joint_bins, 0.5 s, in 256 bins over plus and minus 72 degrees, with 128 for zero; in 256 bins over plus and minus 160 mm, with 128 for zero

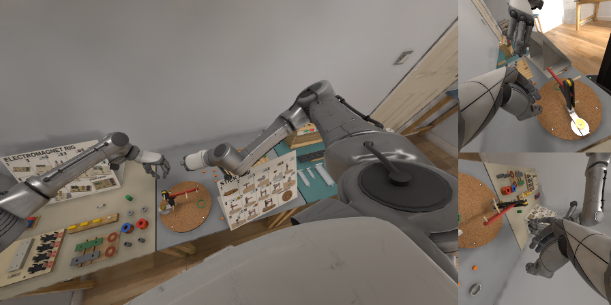R joints 64 51 -107 122 -16 -45 42, 544 -51 280, 69 -6 -72, 9 100 0, 33, tips 15 26 134, 26 74 135, 6 75 135, -11 43 71. L joints 54 41 -63 86 104 -67 -52, 579 117 214, -21 3 -98, 14 99 0, 10, tips 16 -37 134, 25 -64 135, 7 -64 135, -11 -65 131. Torso joints 940. Base. Head -24 52. Camera 123 -30 852, 56 -25 -79, -41 -91 0

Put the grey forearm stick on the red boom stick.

128 128 128 130 127 126 128 80 128 128 128 128 128 128 128 128 128 128 128 128 128 130 128 132 127 129 130 26 128 128 128 128 128 128 128 128 128 128 128 128 128 192 118 128 128 128
